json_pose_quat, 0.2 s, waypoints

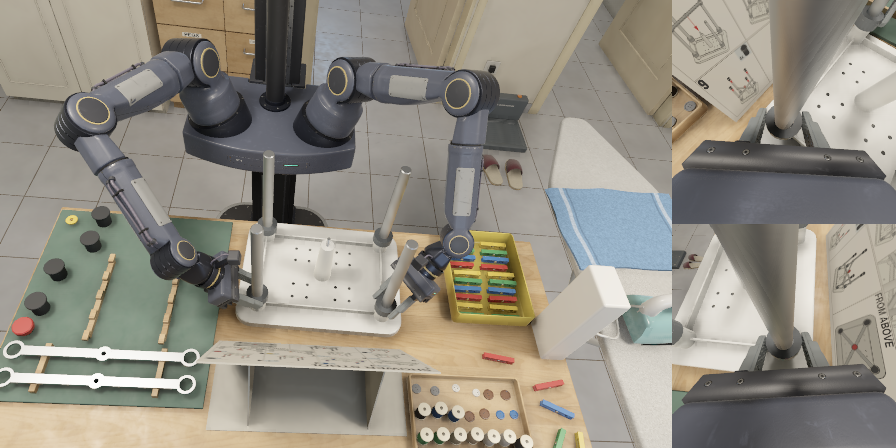R 545 3 78, -10 70 -71, 99 15 0, 49. L 553 306 77, 39 -59 -71, -84 -55 0, 49. Base. Camera 1086 64 1061, -61 10 -79, 0 99 13
{"right": {"position": [0.545, 0.003, 0.078], "rotation": [0.290, -0.603, -0.700, -0.251], "gripper": 0.049}, "left": {"position": [0.553, 0.306, 0.077], "rotation": [0.183, 0.813, -0.438, 0.337], "gripper": 0.049}, "base": [0.000, 0.000, 0.000]}

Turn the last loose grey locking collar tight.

{"right": {"position": [0.543, 0.004, 0.077], "rotation": [0.189, -0.802, -0.458, -0.333], "gripper": 0.046}, "left": {"position": [0.555, 0.305, 0.076], "rotation": [0.285, 0.616, -0.689, 0.255], "gripper": 0.046}, "base": [0.000, 0.000, -0.001]}
